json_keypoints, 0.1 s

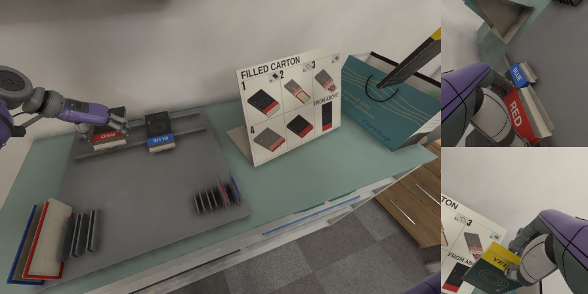R 408 -621 382, 24 0 -97, 97 1 24, 8, tips 15 35 124, 24 58 125, 6 59 125, -10 43 56. L 633 176 104, 22 0 -97, 0 100 0, 85, tips 15 3 125, 24 -97 126, 6 -97 125, -10 -42 56. Base. Head -19 49. Camera 167 -25 488, 62 -21 -76, -32 -95 0
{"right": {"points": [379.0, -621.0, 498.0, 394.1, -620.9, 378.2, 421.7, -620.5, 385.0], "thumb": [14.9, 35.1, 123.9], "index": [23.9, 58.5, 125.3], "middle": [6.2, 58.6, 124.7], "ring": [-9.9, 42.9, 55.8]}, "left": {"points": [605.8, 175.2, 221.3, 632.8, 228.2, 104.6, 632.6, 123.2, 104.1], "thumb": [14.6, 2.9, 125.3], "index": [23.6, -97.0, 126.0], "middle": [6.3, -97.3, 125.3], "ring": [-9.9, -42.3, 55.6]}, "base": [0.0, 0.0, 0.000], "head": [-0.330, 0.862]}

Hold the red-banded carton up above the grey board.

{"right": {"points": [378.9, -621.4, 498.0, 398.2, -621.1, 379.1, 417.6, -620.8, 383.9], "thumb": [17.0, 54.8, 116.8], "index": [22.2, 49.3, 122.1], "middle": [5.5, 48.7, 119.9]}, "left": {"points": [605.8, 175.0, 221.4, 632.8, 220.6, 104.7, 632.6, 130.4, 104.2], "thumb": [14.8, -2.0, 126.4], "index": [23.9, -92.5, 126.8], "middle": [6.2, -96.5, 125.5], "ring": [-9.9, -41.9, 56.3]}, "base": [0.0, -32.3, 0.000]}
